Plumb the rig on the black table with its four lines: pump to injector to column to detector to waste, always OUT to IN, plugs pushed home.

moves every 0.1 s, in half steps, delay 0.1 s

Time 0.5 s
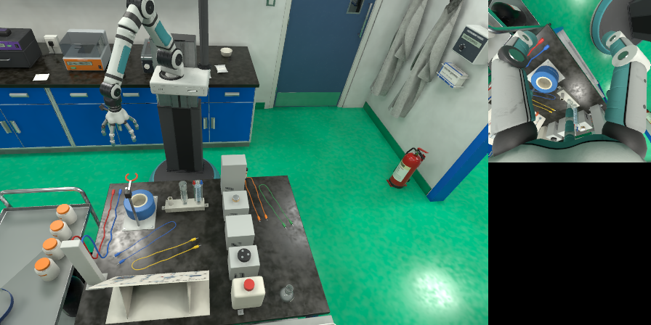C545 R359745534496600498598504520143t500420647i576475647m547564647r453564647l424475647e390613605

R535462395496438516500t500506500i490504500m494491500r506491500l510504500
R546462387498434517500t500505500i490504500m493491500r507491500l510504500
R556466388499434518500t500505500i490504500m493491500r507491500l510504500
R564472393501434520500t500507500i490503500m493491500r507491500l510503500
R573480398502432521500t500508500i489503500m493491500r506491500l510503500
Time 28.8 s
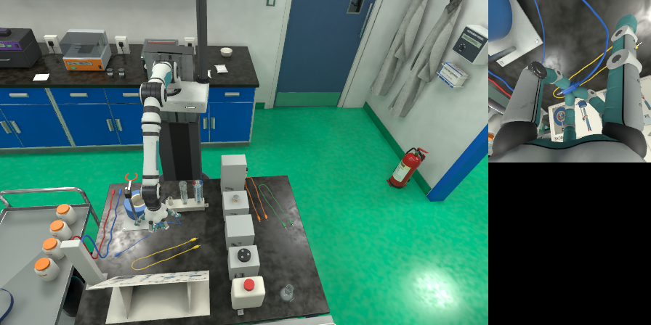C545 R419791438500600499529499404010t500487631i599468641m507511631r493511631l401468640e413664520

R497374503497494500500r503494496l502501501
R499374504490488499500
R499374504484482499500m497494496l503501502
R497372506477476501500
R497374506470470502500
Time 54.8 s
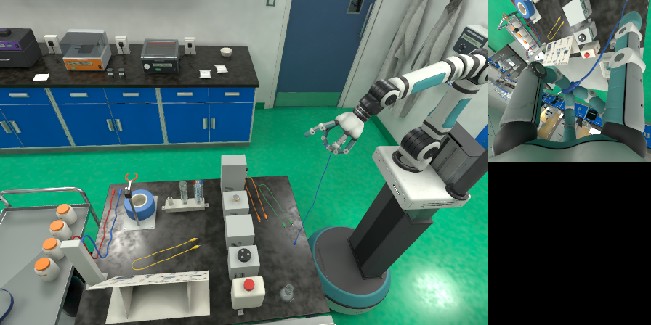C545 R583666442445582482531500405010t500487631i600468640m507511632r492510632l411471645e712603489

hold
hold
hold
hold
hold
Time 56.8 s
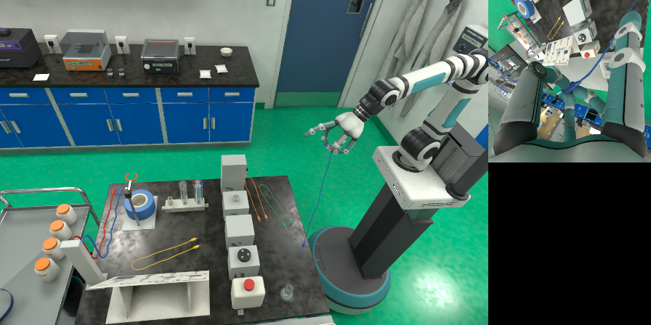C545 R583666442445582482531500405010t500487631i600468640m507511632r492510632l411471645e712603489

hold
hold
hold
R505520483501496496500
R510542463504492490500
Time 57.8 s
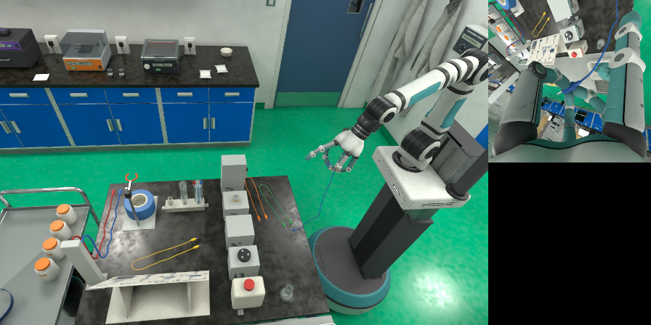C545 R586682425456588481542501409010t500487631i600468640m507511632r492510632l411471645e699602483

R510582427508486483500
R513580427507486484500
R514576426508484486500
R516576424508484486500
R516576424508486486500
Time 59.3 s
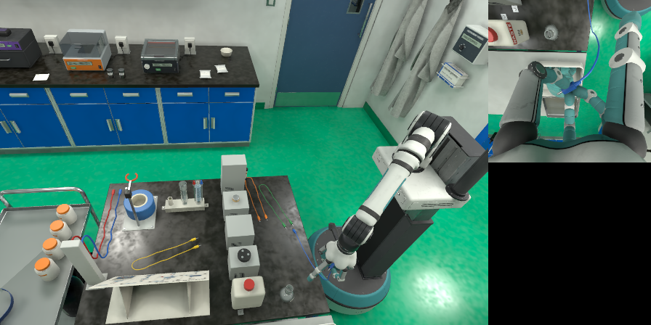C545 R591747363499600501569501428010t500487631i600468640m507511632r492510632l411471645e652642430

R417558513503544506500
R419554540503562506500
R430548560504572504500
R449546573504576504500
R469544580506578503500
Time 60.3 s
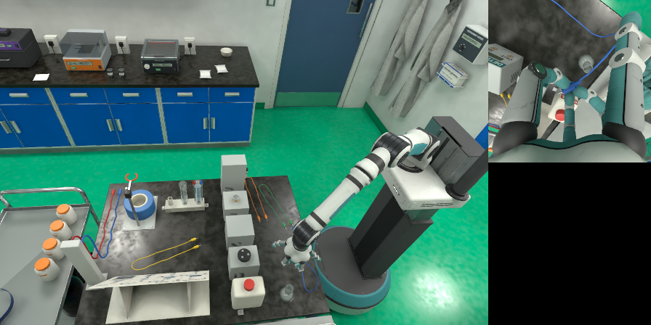C545 R568775392506599511455512412010t500487631i600468640m507511632r492510632l411471645e635657437

R520548576504576496500
R515554577504578496500
R513564580504574493500
R510572583504566490500
R504576583504552490500
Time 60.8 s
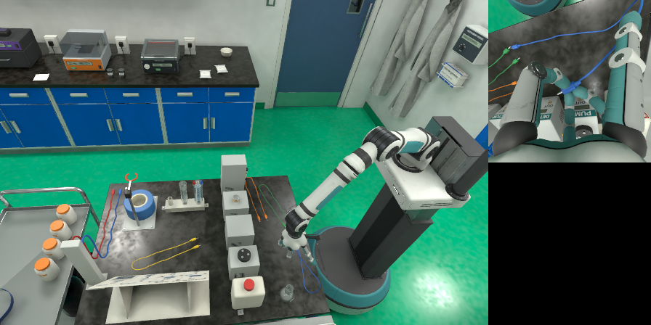C545 R573790413518598507409519463010t500487631i600468640m507511632r492510632l411471645e627661446

R500578582503536491500
R494580579503518491500
R489580577503504491500
R487582575501500493500
R487580573
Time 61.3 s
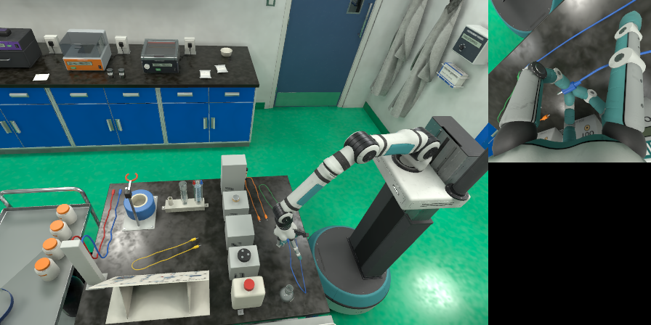C545 R572812434528596505405528485010t500487631i600468640m507511632r492510632l411471645e619679456

R492566561
R495548547
R494532536
R497524527500498500500
R498520517
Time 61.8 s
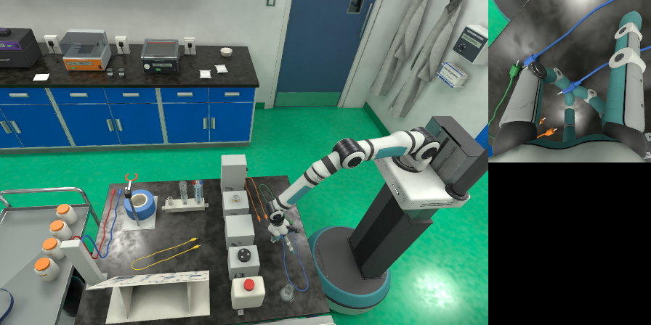C545 R569827447529596505406529485010t500487631i600468640m507511632r492510632l411471645e616691462

R502520507
R501514501
R503508500m496495496r504495496
hold
R503504503
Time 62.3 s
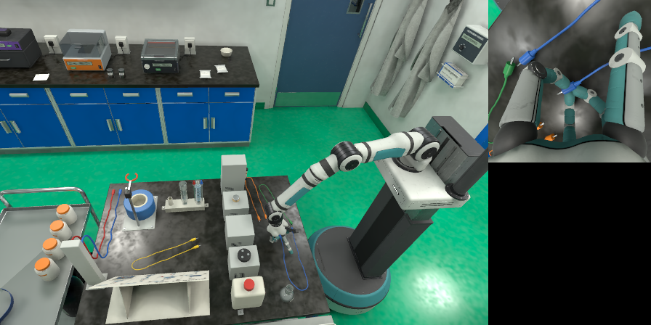C545 R569831448529596505406530484010t500487631i600468640m507511632r492510632l410470644e616694462

hold
hold
Rm497495496
Rt500502497i503499497m499499497r501499497l495499498
Rt500494500i507497494m504505500r496505500l487497493
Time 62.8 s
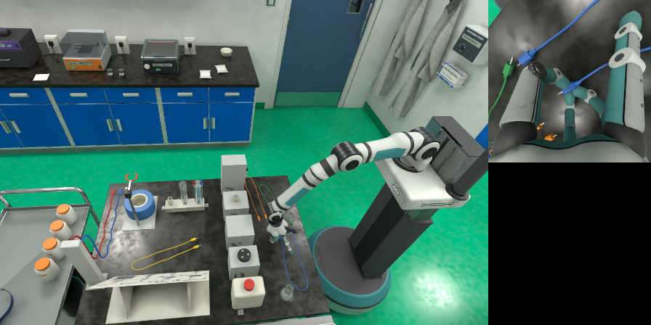C545 R569831448529596506406529484010t500486632i600468640m507510631r493510631l410470644e616694462

Rt500489501m507510501r493510501l482495489
Rt500489502i514495488m508511503r492511503l483495488
Rt500492501m508512504r492511504l487496490
Rt500497501m507510504r493510504
Rt500500499i504499496m506509503r494509503
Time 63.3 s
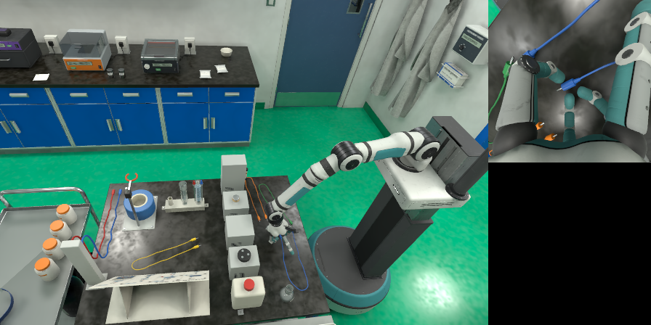C545 R569831449528596505405528484032t500474633i612463630m514518631r486518631l388464630e616694463

Rt500501500m505508503r495508503
Rm504507504r495508504
R504504501i502499498m504507504r496507504
R504500501m503506505
R504492501r497506505
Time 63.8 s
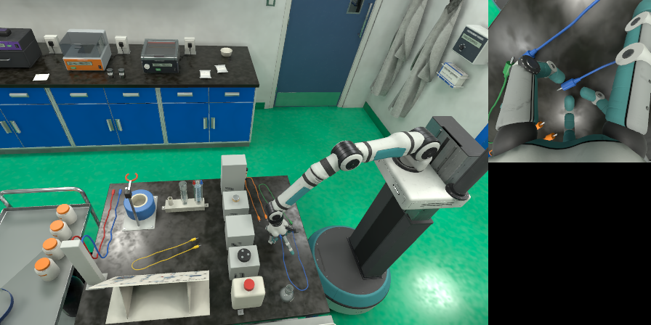C545 R569830448528596505405528484037t500475633i612464630m516522632r484522631l387463629e616693463

R504474501i501500499
R506452503r499503503
R506424503m498498499r502497499
R510404504i502499498m497495498r503495498
R514394502m497495497r503495497
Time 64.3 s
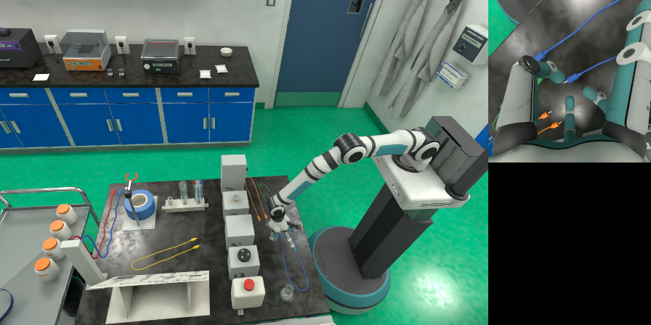C545 R570816449528596505406529484040t500475633i611464631m517524635r483524635l387463629e617678463

R519394504
R521396504i501500499
R523398505
R523410505
R520430505
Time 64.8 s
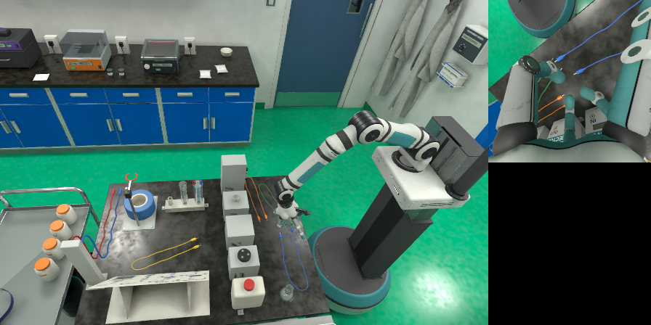C545 R575789449528596505406529484036t500475633i613463629m515521633r485521633l387463629e624653464

R513462504
R506486503
hold
hold
Rt500497502i498500501m501501502r499501502l501500501
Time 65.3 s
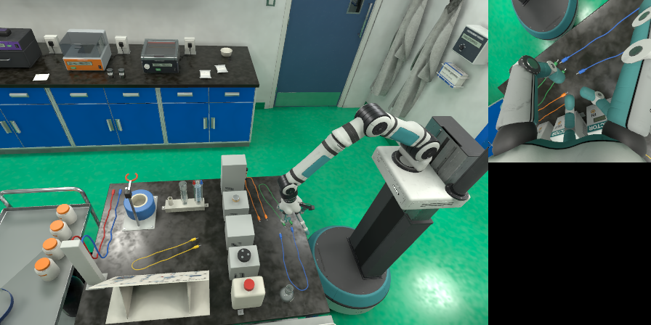C545 R577784449529596505406529484036t500475633i613463629m515521633r485521633l387463629e626649465

Rt500484511i492502506m509512511r491512511l508502506
Rt500465516i483505513m523532517r477531517l517505513
Rt500446512i477508515m533545512r467545512l524508515
Rt500455504i479507512m530541503r470541503l520507512
Rt500468498
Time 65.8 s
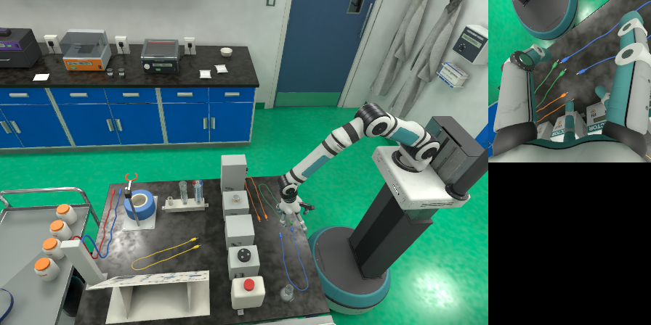C545 R577784449529596505406529484137t500424649i591470644m545562650r455562650l408470644e626649465

hold
Rr498503499
hold
R496498510502502504500t500506500i496502501m498497500r502497500l504501500
R487496520506504508500t500510500i492503501m496494500r504494500l507502500
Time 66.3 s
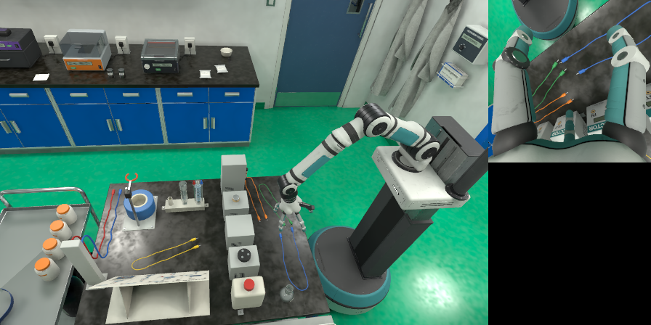C545 R576784450528596505405528485158t500411647i585472646m553572647r448572647l415472647e626649465

R473492538510506515500t500511499i490503500m494492500r506492499l510503499
R455488557516506523500t500509500i489503500m494491500r506492500l510503500
R440484573520508532500t500506500i490503500m493491500r506492500l510503500
R425478583521510539500t500505500i490503500m493491500r506492500l510503500
R414470586519510545500t500504500i489504500m493491500r507491500l511504500
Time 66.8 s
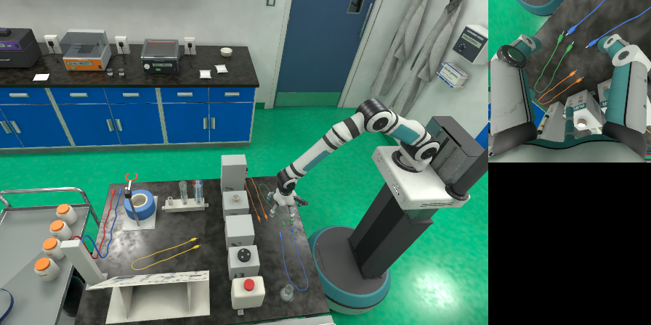C545 R562781466506598519400507494131t500426647i569477647m543559647r457560647l430477647e627645469

R408462584516510548500t500505500i490504500m493491500r507491500l511504500
R404456577512508552500t500507500i490504500m493491500r507491500l511504500
R402452570506504555500t500508500i490503500m493490500r507491500l511503500
R400446554493498554500t500508500i489503500m493490500r507491500l511503500
R397442540476494555500t500508500i489503500m493490500r507490500l511503500
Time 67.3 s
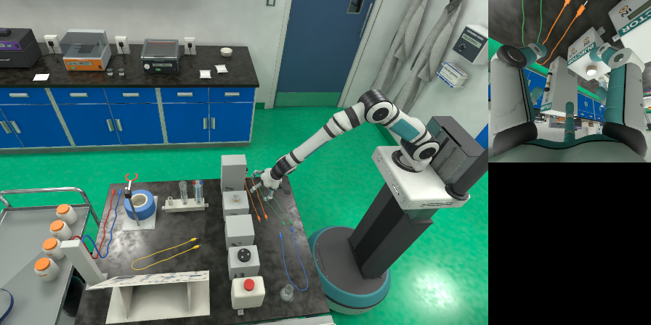C545 R535769485463589525408462499102t500435647i554482647m533545647r467547647l446482647e629640477

R401440530462488555500t500509500i489504500m493490500r507490500l511504500
R407438520451482553500t500509500i489504500m493490500r507490500l511504500
R425444513446478546500t500509500i488504500m493490500r507490500l512504500
R449456507449476534500t500510500i488504500m493490500r507490500l512504500
R473468502453474524500t500511500i488504500m493490500r507490500l512504500
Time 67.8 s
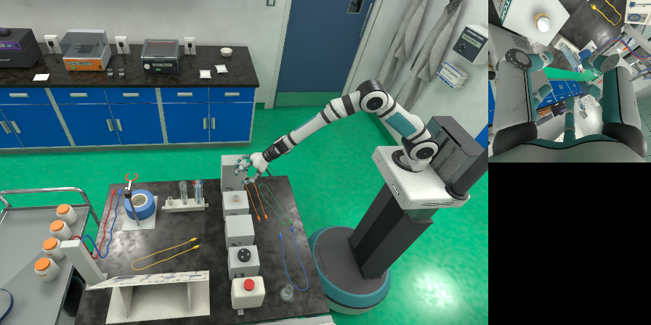C545 R512755489428568483430429511070t500449647i538488647m523531647r477532647l462488647e629641492

R504492496459474506500t500511500i488504500m493490500r507490500l512504500
R535518492466472487500t500511500i488504500m493490500r507490500l512504500
R552532491467470477500t500511500i488503500m493491500r507490500l512504500
R572546499469472466500t500511499i494502499m496495499r504495499l506502499
R595562509474472451500t500511499i495501499m497496499r504495499l505502499
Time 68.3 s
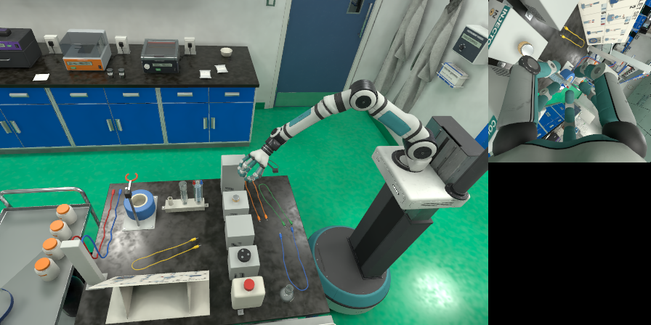C545 R521760486445564446419443515038t500466647i522493647m513519647r486519647l478493647e626648503

R608566522481474444500t500512499
R612566533487480441500t500503500i497501499m498498499r502498499l503501499
R609562541495484441500t500508496i485505492m491487492r509487492l515505492
R606558550501486441500t500501500i499500500m500500501r500500501l501500500
R595548550504490446500t500503501m502502502r498502502l498499502
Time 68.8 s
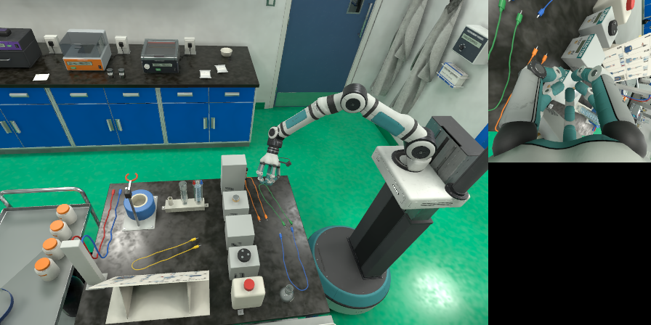C545 R551777495492574433400493504016t500478644i512496643m508510643r492511643l488496643e624659513

R581538545506492456500i507498504
R561526535506494467500i502500501m501502500r499502500l498499501
R540518524505498477500i502500501m501501500r499501500l498499500
R522508512504498487500t500502500
hold
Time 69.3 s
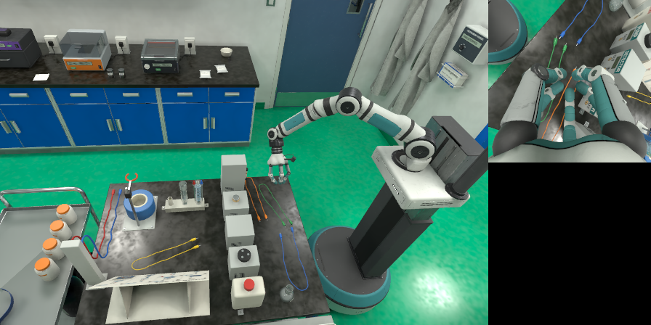C545 R565784503514575436402520501025t500478647i519494646m512516646r488516646l481494646e623664516

R503498500t500501500
hold
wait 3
R504498496
hold
hold
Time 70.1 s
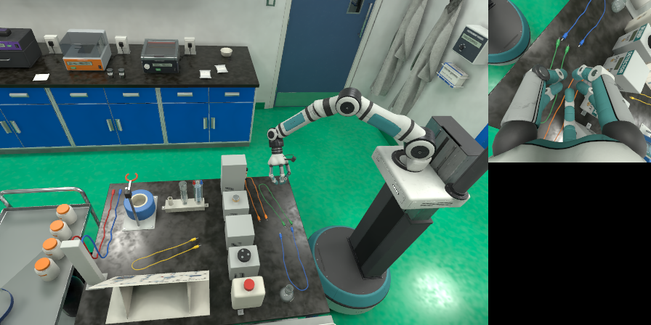C545 R566784503515576436402520500025t500480647i519494647m512516646r488516646l480493646e623664516

hold
R494516495
R483534489
R473552483
R464562480
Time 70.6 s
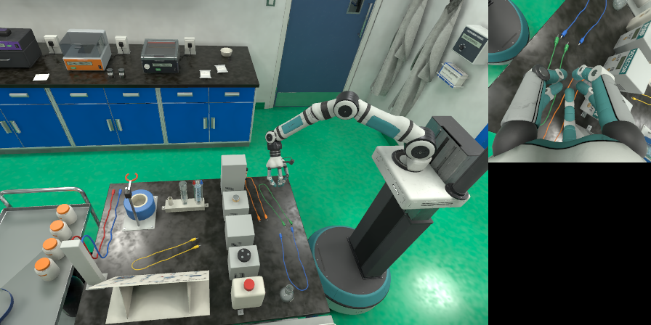C545 R562791501515575436402520500025t500479647i519494647m512516646r488516646l480493646e620672515

R460570479
R457572479
R460576476
R464576474
R476566475
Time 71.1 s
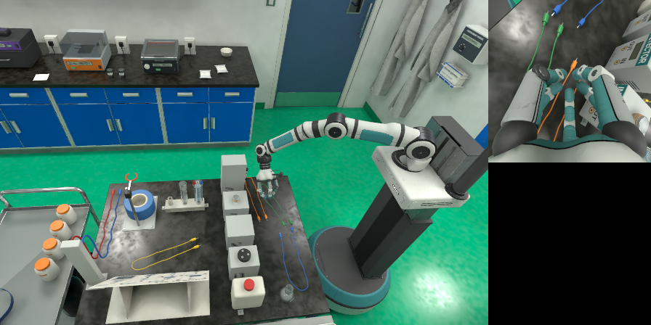C545 R550811495516575436402521500025t500479647i519494647m512516646r488516646l480493646e617701511

R488554478
R495538482
R500524486
R501510493
hold
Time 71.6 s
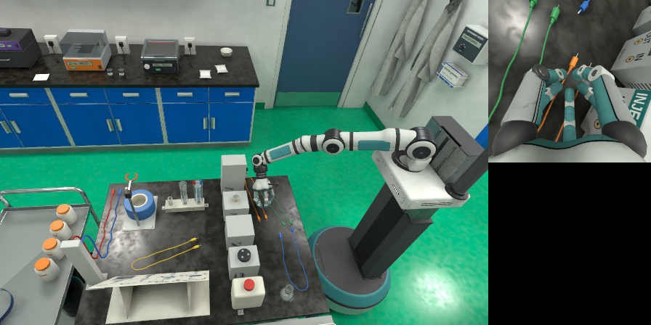C545 R549821490515575436402520500025t500479647i519494647m512516646r488516646l480493646e619715508

hold
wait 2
R506498481
R514498461
R517504453
R515512454
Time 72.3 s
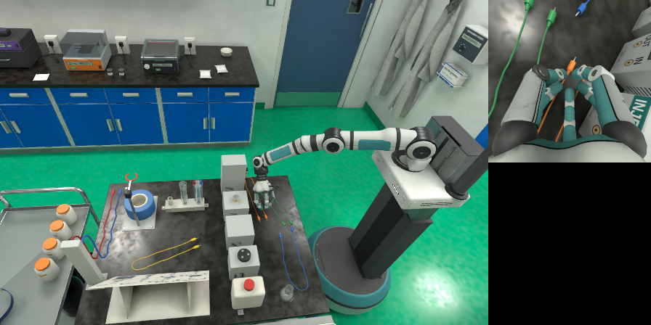C545 R550821485515576436402520500025t500479647i519494647m512516646r488516646l480493646e617709505

R512520467
R505522483
R503520494
R503514500
hold
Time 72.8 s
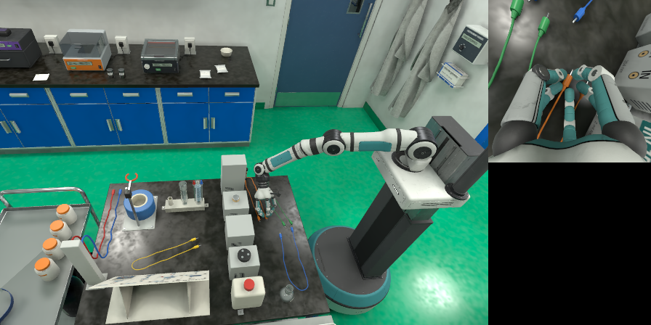C545 R551826479515576436402520500024t500479647i519494647m512516646r489516646l482493646e618713503

R504504498l498501501
Rr497501502
Rr497502502l497502502
Rt500502500i498500500m499499500r498501502l497502502
R504504498t500505500i495501500m497497500r500498501l501502501
R504506498t500505500r501497501l502502501
R506506500t500505500i495502500m497496500r501497501l502502501
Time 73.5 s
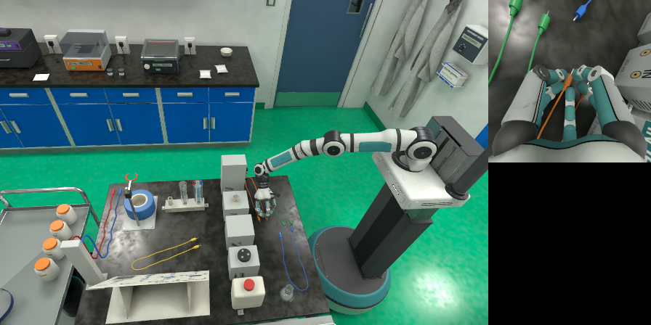C545 R551827479515576436402520501019t500482647i517494647m511515646r491514645l485493645e618714503

R506506500t500505500i495502500m497496500r497501501l497501501
R504506498m497496500r496502501
R504506498t500503499i496501498m498497499r499497500l500503500
R504506498t500504497i494502496m496495496r502494498l504504499
Rt500503498i495501497m498497497r501495500l503504500
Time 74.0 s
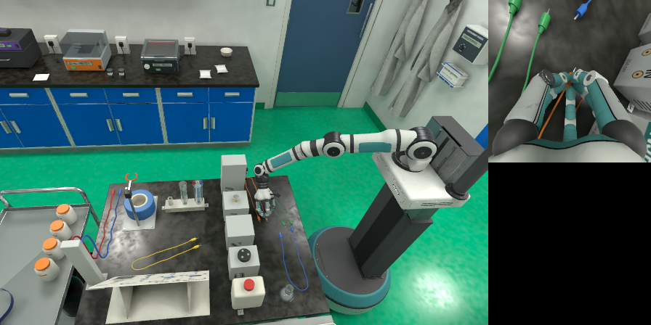C545 R551828479515576436402520500010t500487647i511496647m508511647r494511645l488494644e618715503

hold
Rt500504498i495502498m497497498r501495499l503504499
hold
R506504497
Ri495502497r500495498
hold
R506502497
R506496497496502502500
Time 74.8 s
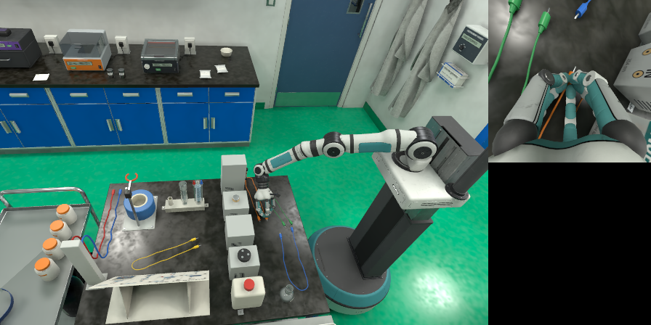C545 R551828479515576436402520500008t500488646i510496646m508510646r496510645l490494645e618715503

R505486494493504504500
R505478494483510509500
R507474490474516516500
R511476483465524520500
R510474471463530523500
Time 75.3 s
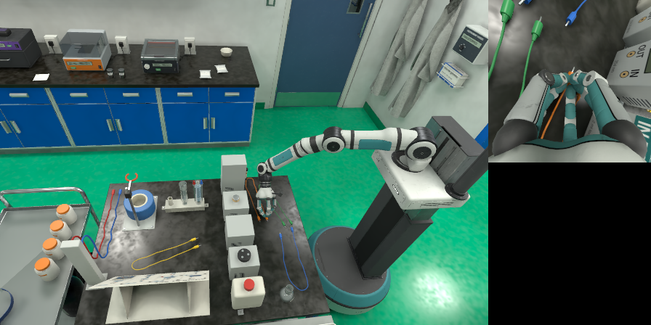C545 R552823477502566425401511507008t500488646i510497646m508510646r495511646l489494646e617706507

R513476460464534521500
R514478450465540520500
R513482439469544515500
R516486430472546512500
R516488424476548508500
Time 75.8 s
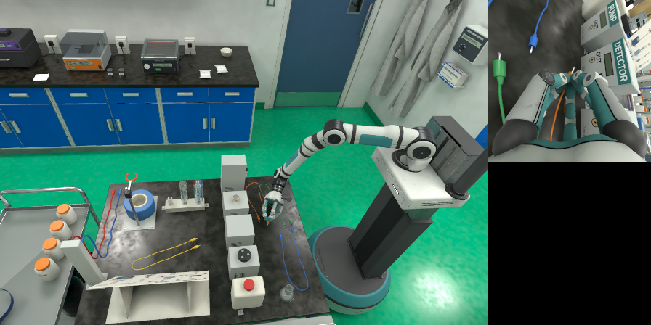C545 R553817463464538415408502540008t500488646i510497646m508510646r495511646l489494646e616700505

R516492419482550502500
R515492416487550496500
R514494415490550493500
R511496415491550489500
R513498413494550483500
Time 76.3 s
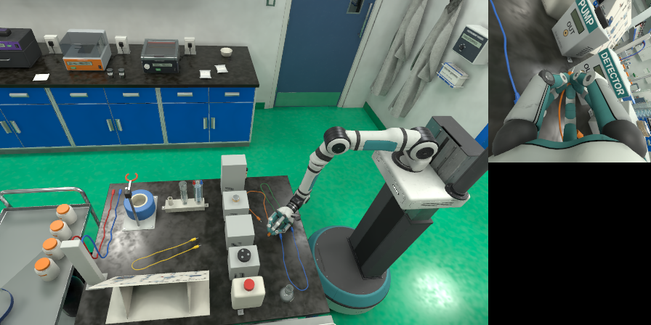C545 R556815442429529436436510576008t500488646i510497646m508510646r495511646l489494646e613695479

R510496413498548479500
R504496414499548475500
R500498418500548470500
R499498425502546466500
R493496434502542463500
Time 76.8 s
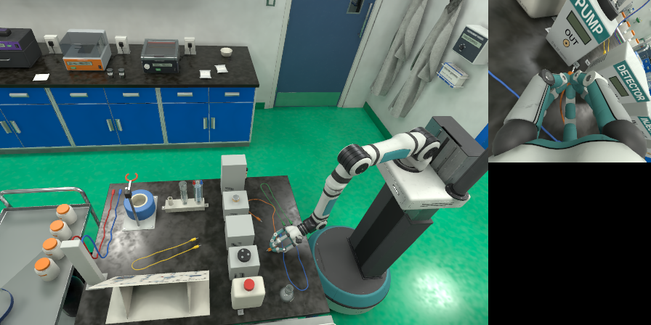C545 R556816421417547470478520595008t500488646i510497646m508510646r495511646l489495646e623685444

R487496441501540460500
R484498452499534463500
R485498464499524472500
R484498479501514482500
R483498486500506492500
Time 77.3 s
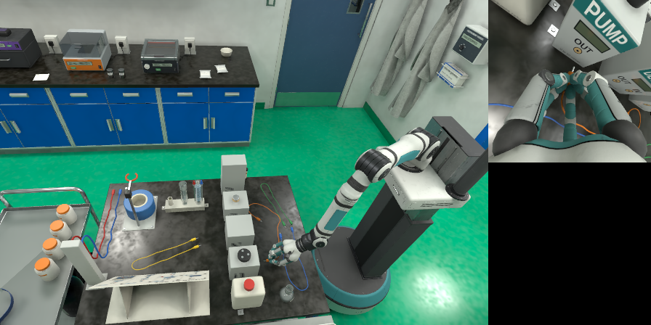C545 R553817408430571494513521597008t500488646i510497646m508510646r495511646l489495646e629679435

R487498493
R494498500
hold
hold
hold
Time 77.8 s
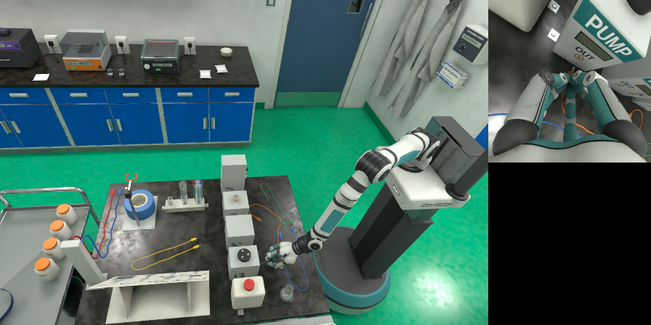C545 R550818407431572495514521597008t500488646i510497646m508510646r495511646l489495646e629679435

hold
hold
R502498504
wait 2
R500498503
R492498500500502500500
R482496499499504499500
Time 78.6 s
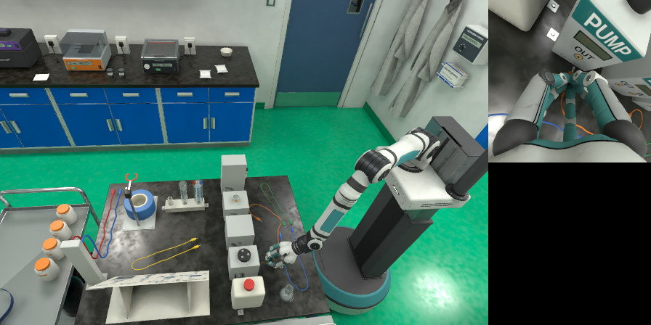C545 R550818407431572495515521597008t500488646i510497646m508510646r495511646l489495646e629680435

R480496498
R483498501500502500500
R486498500
R489496500
R492496500
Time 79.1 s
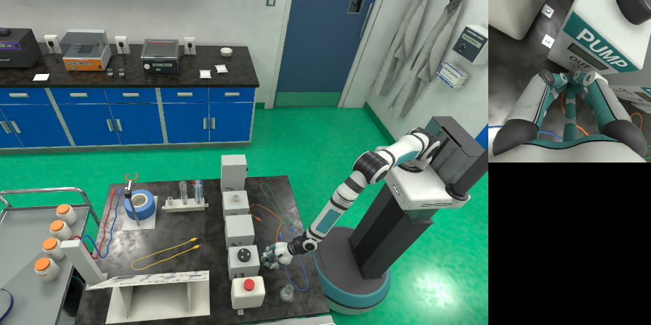C545 R545818407432573496517521596008t500488646i510497646m508510646r495511646l489495646e628682436

R493498502
hold
hold
hold
R497496503500496500500t500504498i494502497m496495497r502493497l506503497
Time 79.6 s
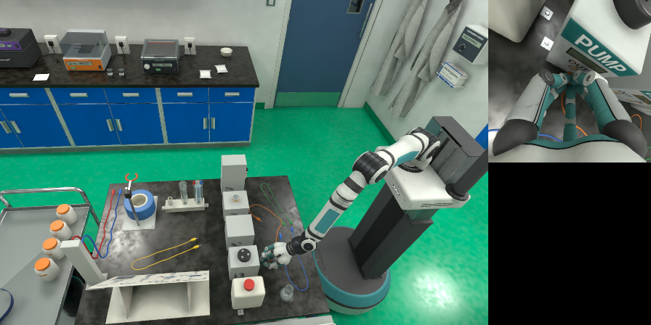C545 R544818407432573496517521596008t500488646i510497646m508510646r494511646l488495646e628682436

R496496502500492500500
R496496502499492501500r503493496
R496496502499492501500t500504498r503493496
R492494500499496510500
R486490498498498517500
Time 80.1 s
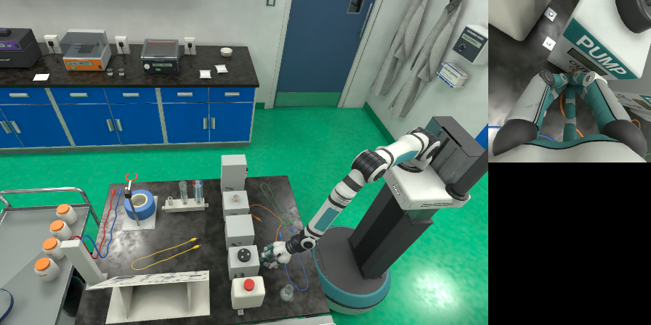C545 R543817407430571492511521597007t500489646i509497645m507509646r494511646l488495646e627682438

R484490496496500519500
R479488496496500519500t500504498
R476486497498500514500t500505497i494502496m496494496r505492495l509504495
R474486495
R476486497t500504498i495501497m498495497r506492495l509504495
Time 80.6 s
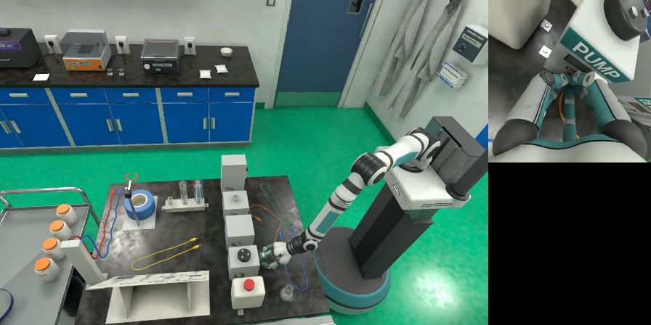C545 R541817406424564491508523597008t500490645i509498645m505509645r491512647l485495647e627685437

R474486498t500504498i494501497m498494497r507491494l511504494
R475488501t500503499i495501498m499495498r507492495l510503495
R477492501t500501500i498500500m501498500r506494497l508502497
R490498502i498500499
R507502501t500501499m501498499
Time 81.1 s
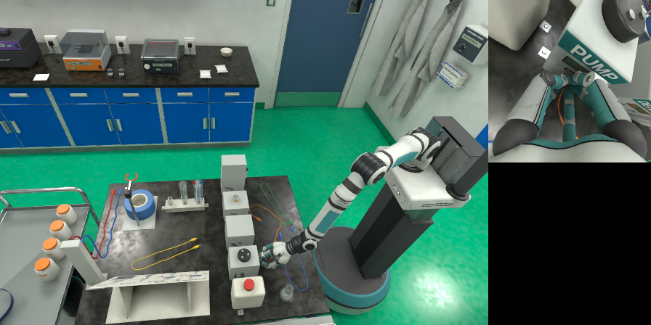C545 R541816406424564491508523597008t500489646i510497646m505509645r491512647l484494648e627685437

R511506502m500498499l508503496
R513504504t500499501i501499501m501500501r502498499l505503499
R510502504t500499501l504504499
R509500503r500499500l504505499
Rl504506498
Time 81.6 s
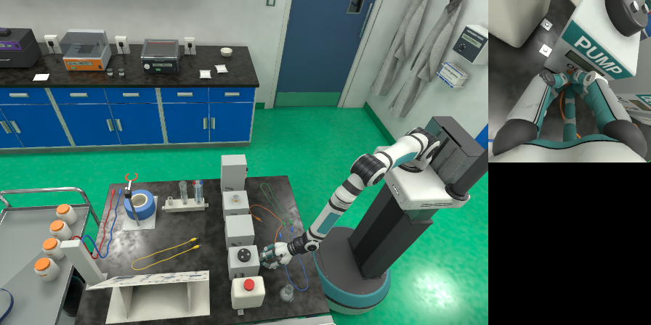C545 R543818406423563491508524597009t500488647i512497647m507510647r493511647l488493648e627686436

Rm500499500
Rt500499500i501499500m501501500r499499499l502506498
R507494504t500495500i504498500m503503500r497502499l498505498
R514490505t500492500i507497500m504506500r494505499l494504498
R523486511500506500500m504506500r493506499l492503497
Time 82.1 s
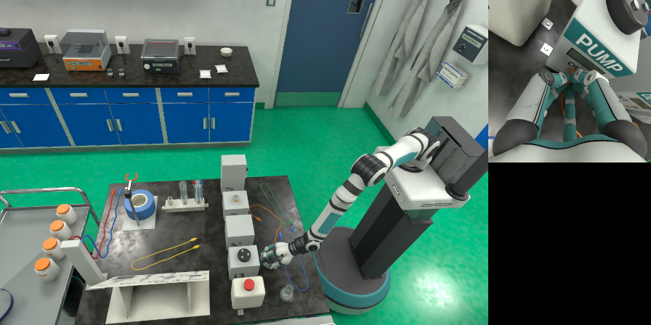C545 R544817407423563491508524597015t500484647i515495647m509512647r491513646l486497646e628684436

R528482520500514497500m503504500r496505500l492500498
R532476536500522494500t500498500r499502501l496497501
R533474555500526494500l499496502
R524476580500532494500
R515482599500534492500
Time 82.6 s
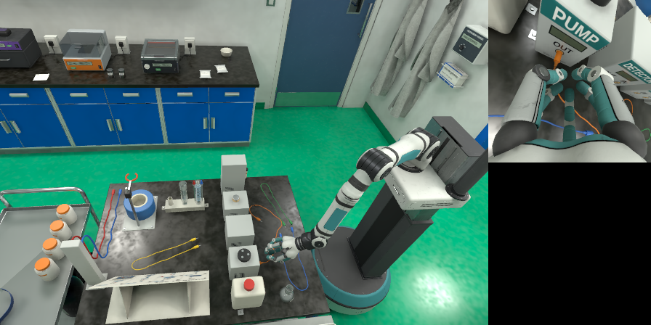C545 R552812419425566506528524593025t500480647i519494647m512516647r487517647l480494646e629675436

R505488606500534492500
R498494610498532493500
R491498609498532493500
R487502608498532493500
R482506607498532493500
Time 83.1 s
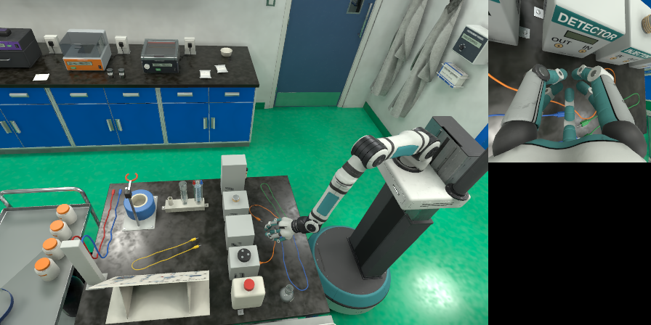C545 R551811448435572526556522580025t500479647i519494647m512516647r488517647l480494647e624670448

R481512603497534494500
R480518586497534494500
R482524566497530494500
R485522543498518496500
R491518524
